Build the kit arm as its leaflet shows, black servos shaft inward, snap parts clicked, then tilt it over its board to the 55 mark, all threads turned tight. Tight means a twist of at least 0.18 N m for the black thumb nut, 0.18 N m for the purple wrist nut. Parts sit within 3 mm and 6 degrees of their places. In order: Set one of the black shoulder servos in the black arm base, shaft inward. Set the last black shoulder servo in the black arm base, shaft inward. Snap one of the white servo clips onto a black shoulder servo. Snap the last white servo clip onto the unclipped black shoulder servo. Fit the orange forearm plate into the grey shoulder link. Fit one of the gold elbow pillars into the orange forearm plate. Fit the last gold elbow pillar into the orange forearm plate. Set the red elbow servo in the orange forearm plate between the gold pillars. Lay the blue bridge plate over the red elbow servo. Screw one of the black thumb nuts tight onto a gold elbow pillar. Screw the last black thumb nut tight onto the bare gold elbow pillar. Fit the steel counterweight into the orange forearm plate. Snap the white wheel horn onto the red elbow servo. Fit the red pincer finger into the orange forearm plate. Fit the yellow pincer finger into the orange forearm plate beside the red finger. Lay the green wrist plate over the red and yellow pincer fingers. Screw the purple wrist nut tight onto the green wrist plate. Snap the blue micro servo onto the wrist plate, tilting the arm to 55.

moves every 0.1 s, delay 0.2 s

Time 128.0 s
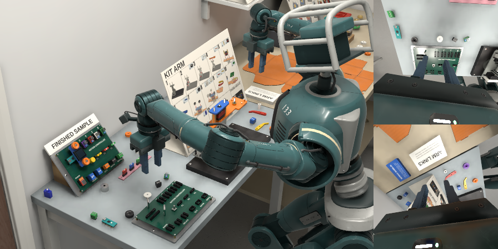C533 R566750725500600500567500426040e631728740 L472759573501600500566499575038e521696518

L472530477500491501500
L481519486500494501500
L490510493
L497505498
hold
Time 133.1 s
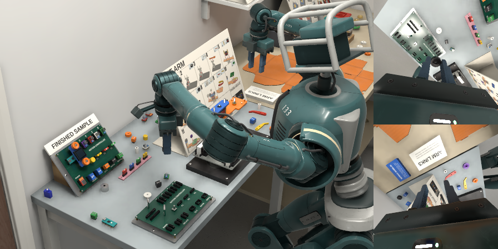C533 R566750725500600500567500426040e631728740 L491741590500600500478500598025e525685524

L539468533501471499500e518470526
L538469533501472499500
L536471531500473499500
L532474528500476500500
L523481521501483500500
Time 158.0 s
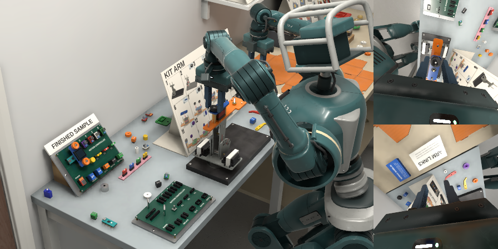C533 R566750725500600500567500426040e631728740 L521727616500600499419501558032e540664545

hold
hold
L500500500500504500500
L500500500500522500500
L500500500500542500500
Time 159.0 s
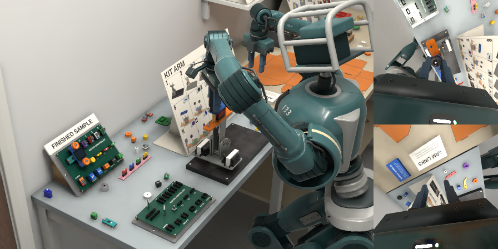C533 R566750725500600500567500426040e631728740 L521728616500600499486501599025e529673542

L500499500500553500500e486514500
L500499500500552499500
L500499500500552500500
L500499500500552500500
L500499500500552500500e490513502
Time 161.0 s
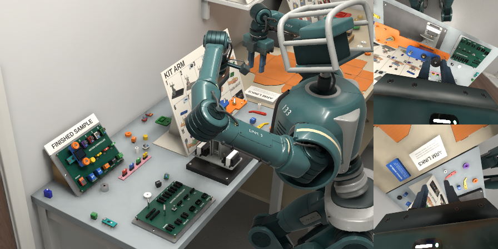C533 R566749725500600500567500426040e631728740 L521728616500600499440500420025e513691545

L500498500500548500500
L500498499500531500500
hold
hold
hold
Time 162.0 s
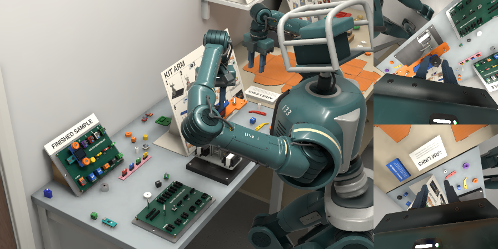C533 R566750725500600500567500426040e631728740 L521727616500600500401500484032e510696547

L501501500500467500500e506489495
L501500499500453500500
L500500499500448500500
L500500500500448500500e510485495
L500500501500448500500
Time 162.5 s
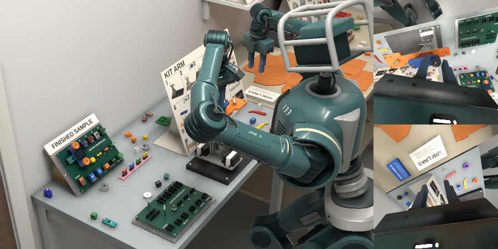C533 R566750725500600500567500426040e631728740 L521728616500600499428499430032e513692545

L500499500500447500500e511484496
L500500500500448500500
L500500500501448500500e512484496
L500500500501447500500
L500500500500448500500
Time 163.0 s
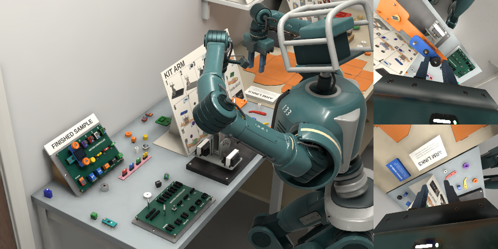C533 R566750725500600500567500426040e631728740 L521728616500600499519499402032e519683543

L500500500500449500500e514484499
L500500500500448500500
L500500500500448500500
L500500500500448500500e517484501
L500500500500448501500
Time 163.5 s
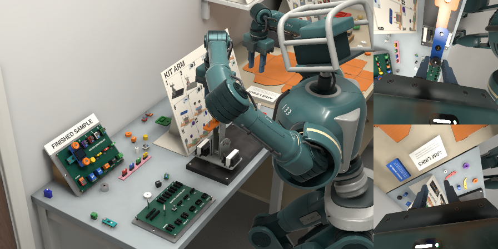C533 R566750725500600500567500426040e631728740 L521728616500600499592500461032e526675542

L500499500500448501500
L500500500500448500500e519485503
L500500500500448500500
L500500500500448500500
L500500500500448501500e511493502
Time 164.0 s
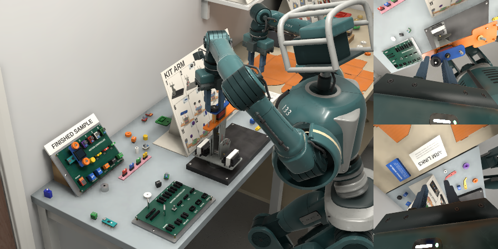C533 R566750725500600500567500426040e631728740 L521728616500600499584500555032e536667544

L500500500500448501500e502499500
L500500500500448500500e498501499
L500500500501448500500e498501499
L500500500500459500500
L500500500500480500500e501499501
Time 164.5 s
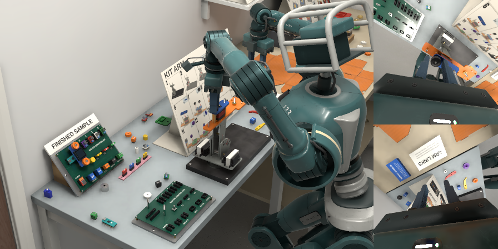C533 R566750725500600500567500426040e631728740 L521727616500600500501500600032e539665544

hold
hold
L500500500500501500482
L500500500
L500500500500500500500
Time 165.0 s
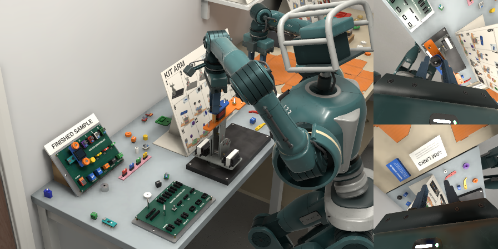C533 R566750725500600500567500426040e631728740 L521727616500600500484500599027e539665544

hold
L500500500500511500500
L500500500500532500500
L500500500500547500500
L500500500500551500500
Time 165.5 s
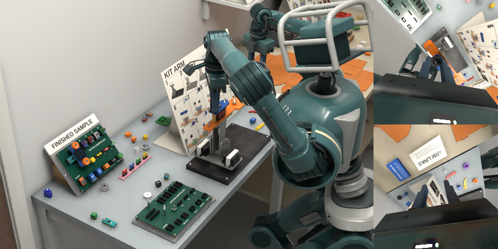C533 R566750725500600500567500426040e631728740 L521727616500600500506500600025e536667543

L500500500500551500500e483514498
L500500500500552500500
L500500500500551500500
L500499500500552500500e485515500
L500499500500552500500
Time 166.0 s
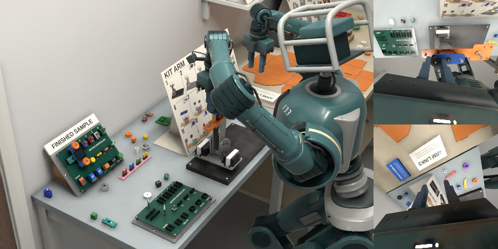C533 R566750725500600500567500426040e631728740 L521728616500600500585500552025e526675542

L500499500500552500500
L500499500500551500500e488514502
L500499500500551500500
L501499500500552500500
L501499500500552500500e490514504
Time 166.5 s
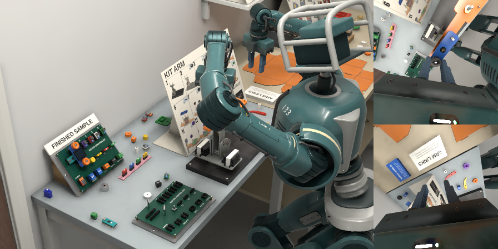C533 R566750725500600500567500426040e631728740 L521728616500600500595500468024e520682542

L501499500500552500500
L501499500500552500500
L501499500500552500500e492511504
L501499500500551500500e498502501
L501499500500552500500e501498500
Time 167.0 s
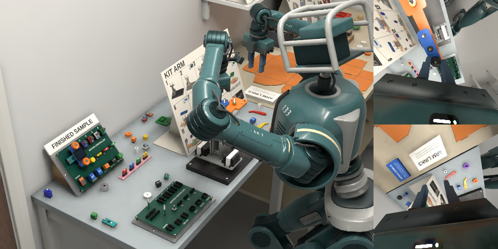C533 R566749725500600500567500426040e631728740 L521728616500600500518500402024e513691545

L501499500500553500500e501499500
L501499500499541500500
L500499500499521500500
hold
hold
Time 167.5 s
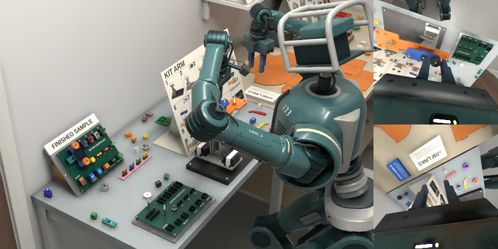C533 R566750725500600500567500426040e631728740 L521728616500600499446499416025e513692545

L500499500500519500500e502496497
L500499500500536500500e502497498
L500499499500527500500
L500500500500509500500
hold
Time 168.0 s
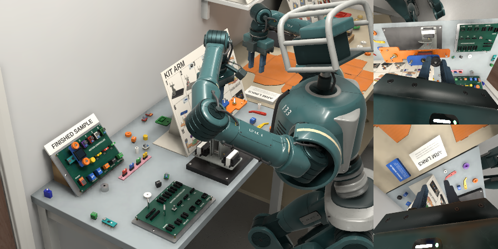C533 R566750725500600500567500426040e631728740 L521728616500600499421499439024e513692545

hold
L500500500500520500500
L500500500500537500500
L500500500500528500500
L500500500500511500500
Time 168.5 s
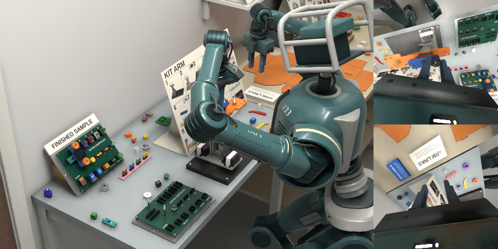C533 R566750725500600500567500426040e631728740 L521728616500600499408500462025e512694546

hold
hold
L500500500500501500510
L500500500500501500507
hold
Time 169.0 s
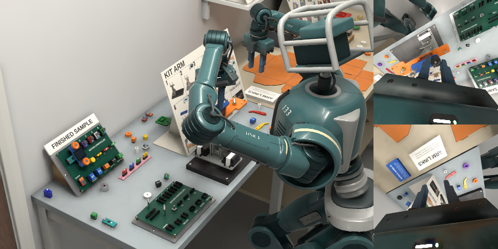C533 R566750725500600500567500426040e631728740 L521728616500600499404500470029e511695546

hold
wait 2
R503502500500508500496 L497492502500496500500e503493501
R505503501500516500500 L493485505500491500505e505489504
R508505502500525500500 L486486511500482500500e506487509
R510507502500532500500 L478492517500472500500e510482512
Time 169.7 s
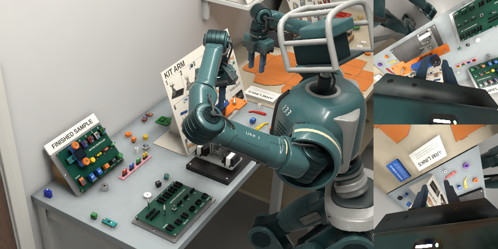C533 R567750725500600500561500420036e633728740 L520725617500600499406500467032e512693547

R512508502500534500500 L473494521500467500500e510482515
R512507502499535500500 L472493522501465500500e507488519
R512507502499536500500e520494491 L471494521501465500500e505493522
R512508502500536500500e522486488 L471495521500465500500e505495524
R511508502500535499500e521480487 L472496519500465501500
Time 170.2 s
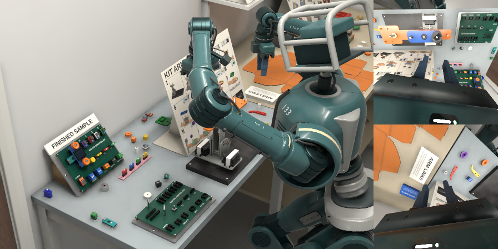C533 R572754726500600500505500400036e642727736 L507721627501600500437500422037e516686557

R509508503499535499500 L473498515500465501500
R506509503498535497500 L474503508501465500500
R502509504497535496500 L475508500501465500500
R499510504495535495500 L476513492500465501500
R498511504494534494500 L477516486500465501500
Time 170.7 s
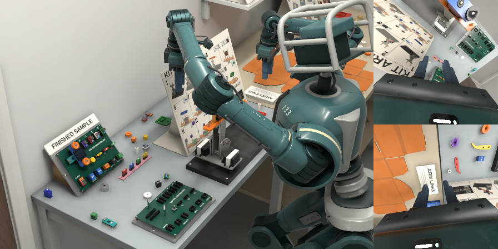C533 R577758727503600498442500419036e648720732 L493720634501600500498500400037e517686566

R497511504493534495500 L478519482500466500500
R496511504492534496500e498500501 L478520480501465500500e496503483
R495511504492534497500e501501500 L479520480500465500500e498502484
R494511504492534498500 L479519480500465500500
R492511505491534499500 L478520480500465500500
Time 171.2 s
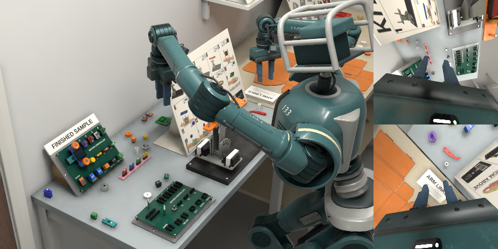C533 R576764730505598482404500471036e647719733 L480730625500600500560500420037e515688559

R488511507489533500500 L478520479500465500500
R479511511484531503500 L479520480500465500500
R469512514481528506500 L479520480500466500500
R460511517482524507500 L479520481500466500500
R453508521485521507500 L478520480500465500500
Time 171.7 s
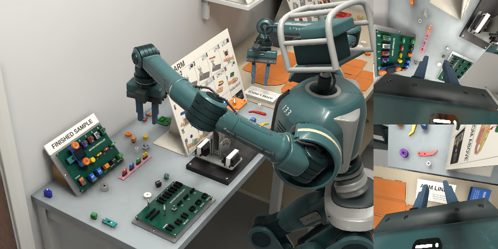C533 R568770734487591461405500532036e645719733 L469741613500600500597500474037e512692552

R450505523490518506500 L478520480500465500500
R450503524495515504500 L478520479500465500500
R450501523499513502500 L479519480501466500500
R449500520501512500500 L481518482500469500500
R447500516503514499500 L485514486500476500500
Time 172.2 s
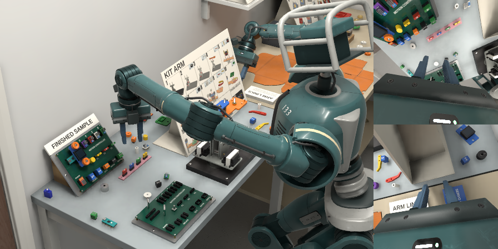C533 R542774746462579452422501563036e629727741 L457752602500600500592500539037e510697549

R447500511504516498500 L491509491500485500500
R449501505504516498500e464509505 L495505495500492500500
R453502501504516497500e465505502
R464503497504513497500e474505500
R477506494503509497500
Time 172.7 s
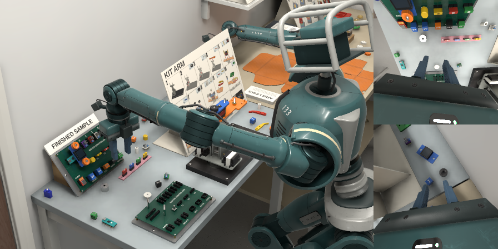C533 R515775752454582466442501582036e608734744 L452758596500600500575500566037e509699548

R490505496
R497502499501502500500
R500501500
hold
hold
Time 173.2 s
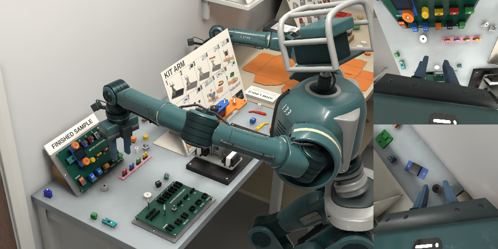C533 R506778750453585475453500588036e604735744 L452758597500600500575500566037e509699548

hold
hold
R503510500500499500497
R505519501
R504518501
R501513500
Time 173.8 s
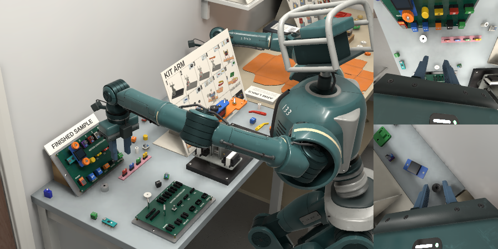C533 R507782750453585475452500588033e605736744 L452757597500600500575500566037e509699548

R500507500
R500503500
hold
hold
R500500500500500499481
hold
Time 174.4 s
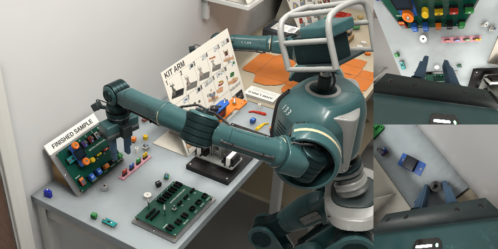C533 R508785750453585475452500588033e605736743 L452757597500600500575500566037e509699548

hold
hold
hold
hold
R500488500
R501476501
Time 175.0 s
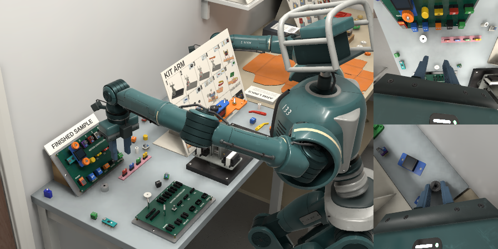C533 R508785750454585475452500588024e605736743 L452757597500600500575500566037e509699548

R504475503499498501500
R507481504499496502500
R511488505499495502500
R516492504498493502500
R530496502497489503500
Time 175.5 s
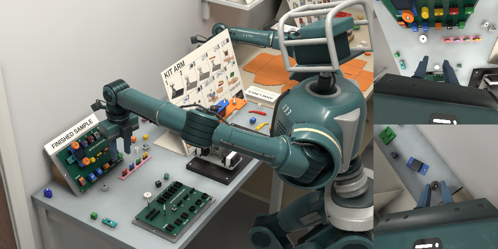C533 R511775752454584471448500585024e607734744 L452757597500600500575500566037e509699548

R545499499497485504500
R555500494497483503500
R559500488497483502500
R559500482498484501500
R558500477499485500500e543484486
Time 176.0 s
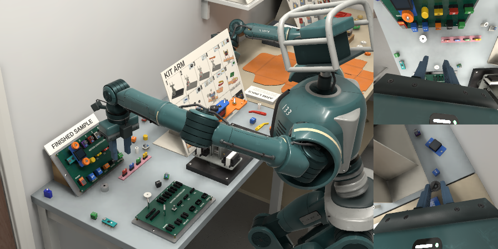C533 R535773750458580456427500568024e625728742 L452757597500600500575500566037e509699548

R557499474500486499500e542487483
R554496471502486498500
R552493468504486497500
R548488464506487496500
R536479461506488496500
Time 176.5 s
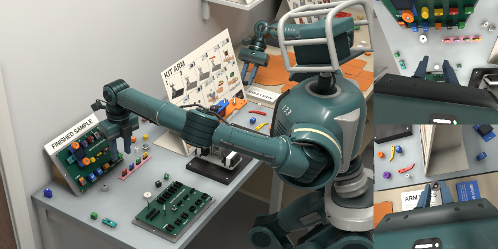C533 R565771736473582449412500547024e647719732 L452757597500600500575500566037e509699548

R524471458506488497500
R510464458503489498500 L500500500
R499459459501491499500e497504503
R493457459500492499500
R492457459499492500500
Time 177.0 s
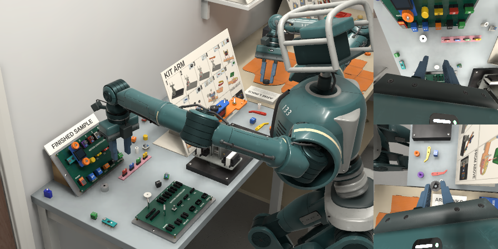C533 R575755714486587453404500529024e656715725 L452757597500600500575500566037e509699548

R492457458499492500500
R491460460499493500500
R488467464499494500500
R487475468499495499500
R486480471499495500500
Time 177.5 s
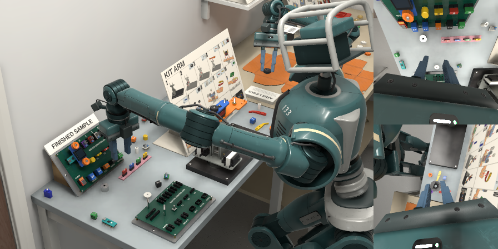C533 R570734693492587451401500515024e640720736 L452757597500600500575500566037e509699548

R482481469499495500500e413529518 Le500500500
R478482466499494500500e414513507 Le500500500
R476482462499493500500e426494498 Le500500500
R474482458499493500500e438481491
R472480455498493501500e447468485
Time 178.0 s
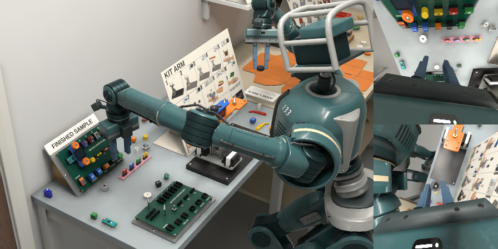C533 R560724675498586449400501504024e597728743 L452757597500600500575500566037e509699548

R470479453498493501500e452466481
R470480454498494501500e451471475
R469484454499494500500e451476470
R469490454499495500500e455482468
R471499456498497501500e462491470
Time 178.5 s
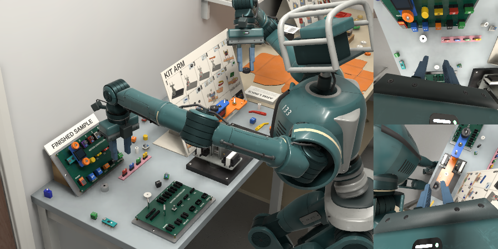C533 R544713650505585448400501491024e568712731 L452757597500600500575500566037e509699548

R474505461
R479507470
R485506479499500501500
R492506490
R497505498
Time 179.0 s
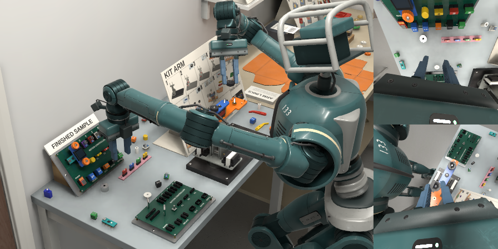C533 R532715631507585448401500488024e554709717 L452757597500600500575500566037e509699548

R500504501
hold
hold
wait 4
R496507500
R494513500499500499500
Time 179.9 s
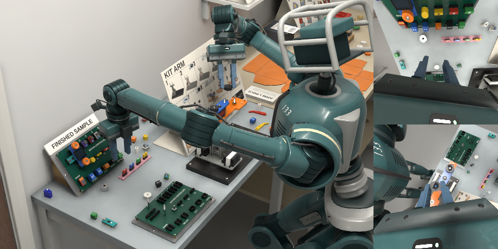C533 R532716631506585447401500488024e553710717 L452757597500600500575500566037e509699548

R495514500
R498511501
R499509500
R499507500
R500505500
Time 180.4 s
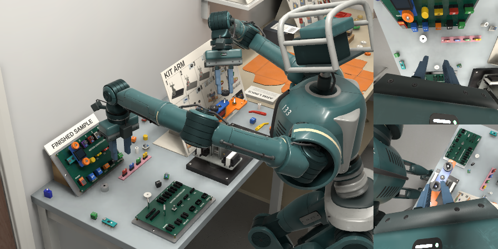C533 R530722631507584446401501488024e553714719 L452757597500600500575500566037e509699548

R500505500
hold
R500501500
hold
hold
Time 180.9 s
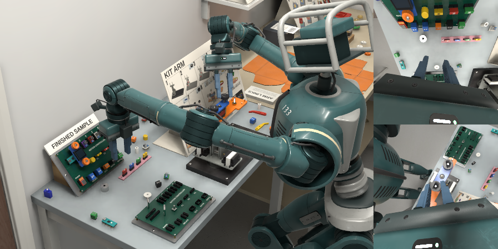C533 R530725631507584446401501488024e553715719 L452757597500600500575500566037e509699548

R500502500
R500504500
R500505500
R500504500
hold
hold
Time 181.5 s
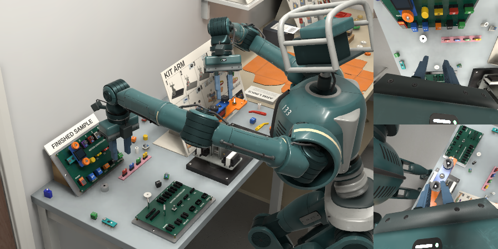C533 R530726631507584446401500488024e553716720 L452757597500600500575500566037e509699548

R499501500500500500510
R499501500500500500508
hold
hold
hold
hold
